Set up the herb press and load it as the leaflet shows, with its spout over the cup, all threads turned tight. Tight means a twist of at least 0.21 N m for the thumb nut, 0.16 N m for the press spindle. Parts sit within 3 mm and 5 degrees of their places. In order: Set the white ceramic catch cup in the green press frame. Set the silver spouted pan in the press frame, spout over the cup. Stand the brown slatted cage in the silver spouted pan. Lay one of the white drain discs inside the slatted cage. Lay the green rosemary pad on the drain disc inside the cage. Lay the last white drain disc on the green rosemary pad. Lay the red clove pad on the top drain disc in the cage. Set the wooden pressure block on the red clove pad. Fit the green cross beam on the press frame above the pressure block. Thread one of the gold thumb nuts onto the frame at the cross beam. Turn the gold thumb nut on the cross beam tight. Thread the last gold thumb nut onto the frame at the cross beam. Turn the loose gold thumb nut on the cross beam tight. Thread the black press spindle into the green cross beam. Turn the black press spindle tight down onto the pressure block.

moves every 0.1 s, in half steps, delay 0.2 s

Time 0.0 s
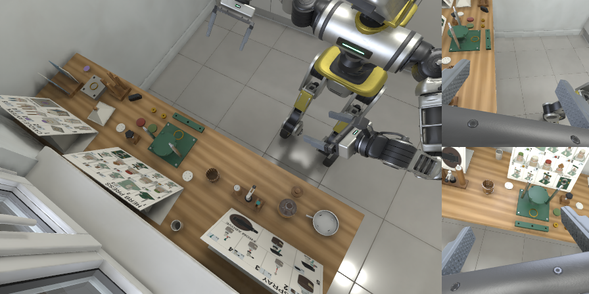C568 R479668405455563437411463527110e511668502 L547678327435547560573515567110e636701298

hold
B504500502
B515500509
B529500518
B542501525
R497502494 L499502496 B551502530
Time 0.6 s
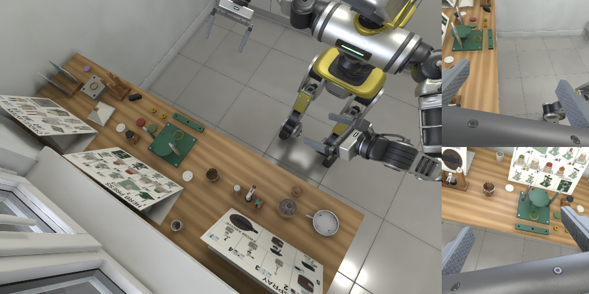C568 R475668397456562435411463525110e505668495 L546677321433547558571515569110e635701295

B557502534
B559502535
B556502534
B550501530
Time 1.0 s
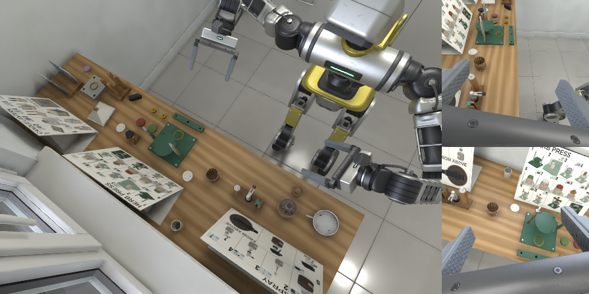C568 R462668364463563432408463516110e482668465 L540677296428547551563515576110e632701279

B540501525
B528501517
B514500509
hold
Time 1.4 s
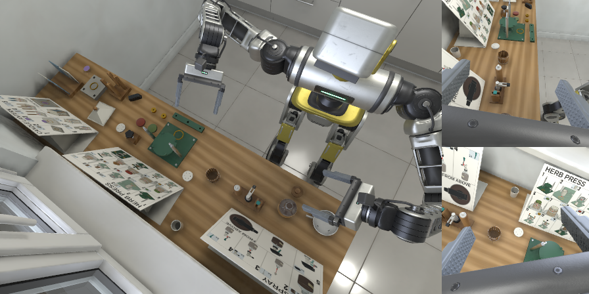C568 R455669338469563429407463508110e467668441 L538678276424547546557514581110e631701267

hold
hold
R500500500
hold
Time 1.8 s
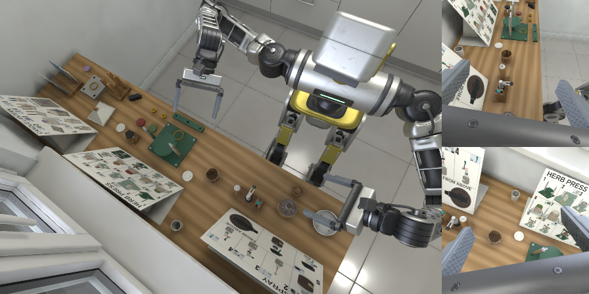C568 R455668338469563429407463508110e466668440 L538677276424547545557515581110e631701267

hold
hold
R498502497500500500460 L502502499500498500500
R493512486501504497460 L507514495498488497500
R486526469502508496473 L512528492497476492500
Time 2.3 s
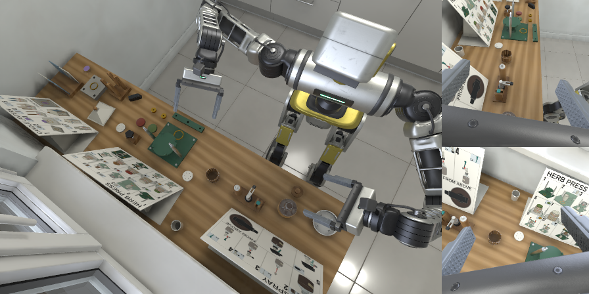C568 R455668338469563429407463508109e467668440 L538678276424547545557515581110e631701267

R477548453503512493500 L512538489498470489500
R472568442503516491500 L514544488496468488500
R470578438503516491500 L515548490496466488500
R468582439503518491500 L515548490498466487500
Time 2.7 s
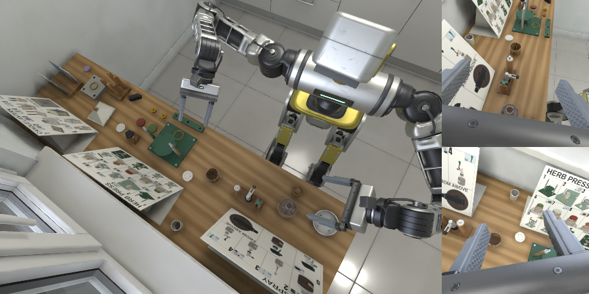C568 R451676330467565432407467514068e459668432 L541684274420552530542513590110e641701270

R467584438503518491500 L515548490498466487500
R469584437502518492500 L514548488499466488500
R467584438500518490500 L515548490501466487500
R467584438502518489500 L516548491501466487500
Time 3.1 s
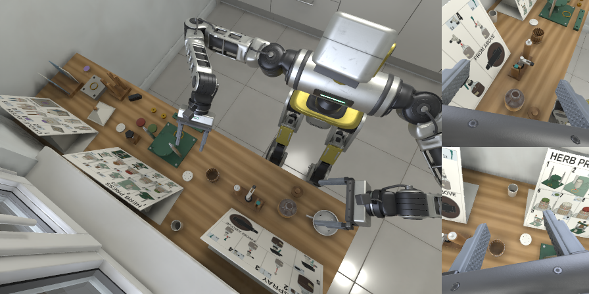C568 R444695316463570439407473525068e450674417 L544695272421560507518512598110e649701273

R467584438502518489500 L518548490501466487500
R467582438500518490500 L518548490504466488500
R467582438500518490500e493540430 L516548491505466489500
R467582438500518490500 L516548491504466488500
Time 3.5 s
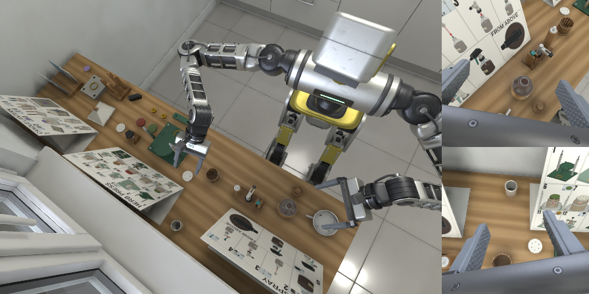C568 R437713302461574445409481538068e446685401 L548706270427568488493511599110e652701275

R464580437499518491500 L516546491505466487500
R464582437499518491500 L517548493506466488500
R464580437499518491500 L517548493508466490500
R463578436498518489500 L517548493508466490500
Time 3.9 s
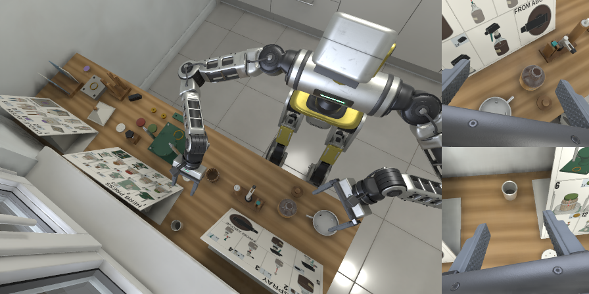C568 R429732289460577450414487550068e447694386 L551716268439575473468509594110e650705275

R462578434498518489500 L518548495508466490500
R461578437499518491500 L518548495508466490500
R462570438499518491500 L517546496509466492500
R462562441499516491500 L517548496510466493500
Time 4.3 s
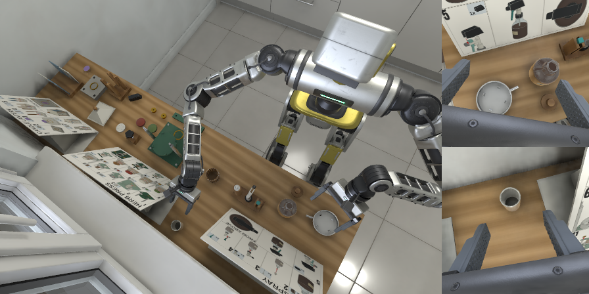C568 R422750274460580455421494561068e452703368 L555727266454581463445507583110e646710276

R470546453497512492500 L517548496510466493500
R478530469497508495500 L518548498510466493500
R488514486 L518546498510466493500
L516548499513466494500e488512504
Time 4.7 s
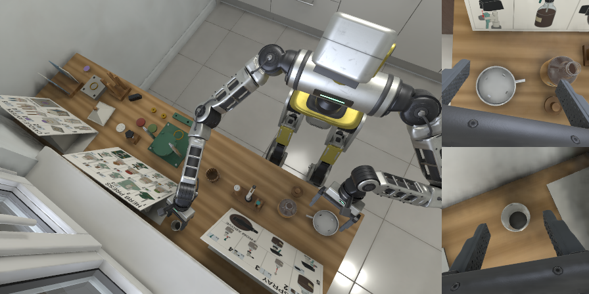C568 R415763263461582459428500569068e460705352 L559738265469586459426504567110e643715278

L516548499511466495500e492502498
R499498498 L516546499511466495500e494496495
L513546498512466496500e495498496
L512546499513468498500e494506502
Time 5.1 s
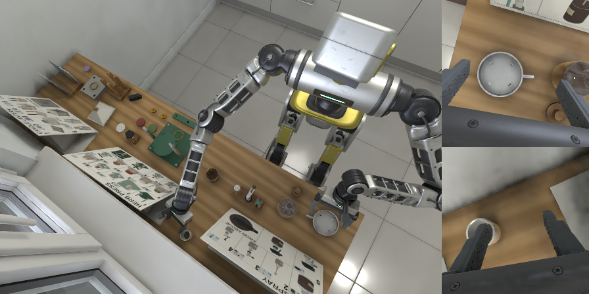C568 R414764262460582459428500570068e461705351 L563750265485591461409503542110e641717278

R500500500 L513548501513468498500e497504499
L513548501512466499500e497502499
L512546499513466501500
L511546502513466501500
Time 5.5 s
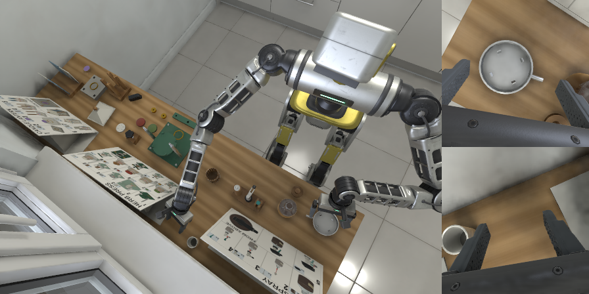C568 R414764262460582459428500570068e461705351 L565759265495594467402502521110e640717278

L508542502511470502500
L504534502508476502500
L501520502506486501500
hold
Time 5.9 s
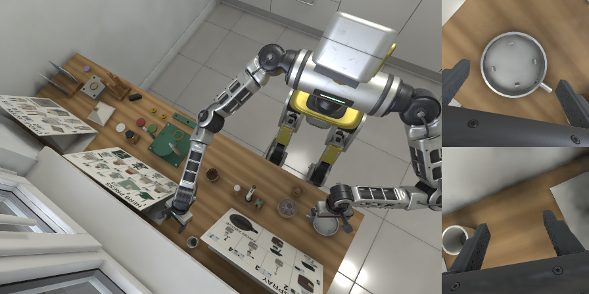C568 R414763262460582459428500570068e461705351 L567769265501597475400500497110e639721281

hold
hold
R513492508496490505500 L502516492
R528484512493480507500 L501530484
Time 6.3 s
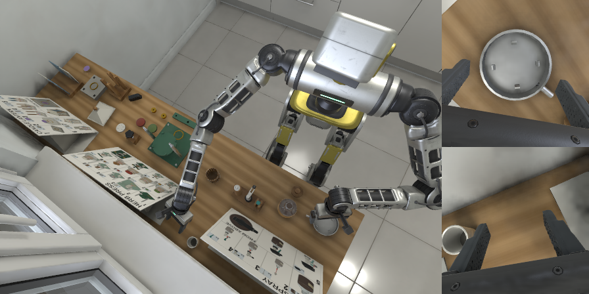C568 R414763262460582458427500569068e461705351 L567771265501597476400500493110e639722281

R539484500490474507500 L500532483499502498500
R547486477488470508500 L500526483497504499500
R546492461488470508500 L499516488
R540496453487470506500
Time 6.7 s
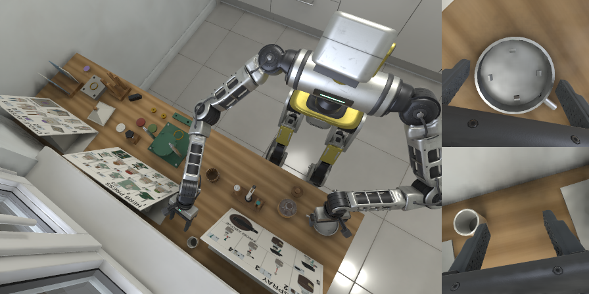C568 R423760260465575444415500552068e457707361 L568777261502597475400500494110e639722282

R535504449486468505500 L500500500
R531510450487470506500
R524514457489474505500
R517516469491480501500
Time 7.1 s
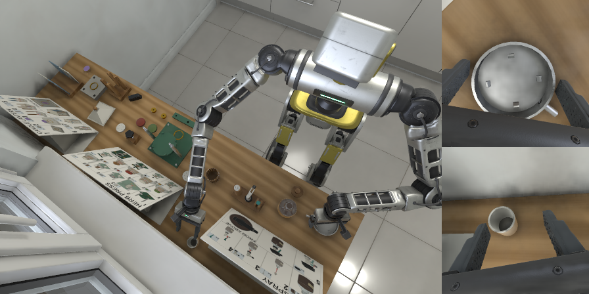C568 R430761250475569432406500534068e460708357 L568777261501597475400500494110e639723282

R507510485494488502500
R502502496
R500500500500500500500
hold
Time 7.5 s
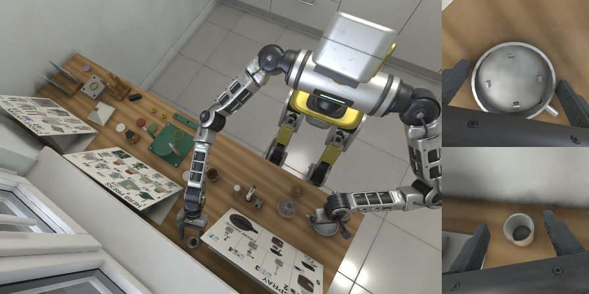C568 R432763246482565427403500524068e462709354 L568777261501597475400500494110e639723282

R500502500 L500500500500500500484
R499512498
R499524496
R498534494
R497540492 L500500500500500500493
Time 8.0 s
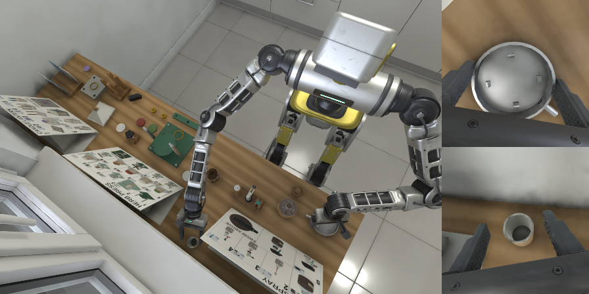C568 R432765246482566427403500525068e463710352 L568777261501597475400500494099e639723282

R498534494 L500500500500500500504
R499524496
R498512497
R499504498
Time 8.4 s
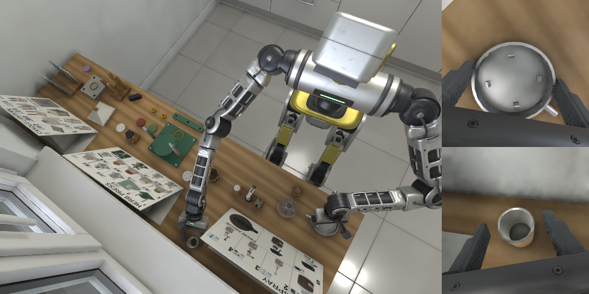C568 R432772244482566427403500525068e468712347 L568777261501597475400500494099e639723282

hold
hold
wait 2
R500500500500500500472
hold
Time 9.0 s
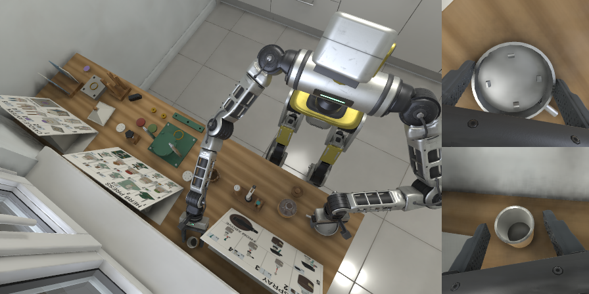C568 R432773244482566427403500525068e469712346 L568777261501597475400500494099e639723282

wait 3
R500500500500500500495
hold
hold
R496492519 L500478500
R494480541 L499452496500504500500
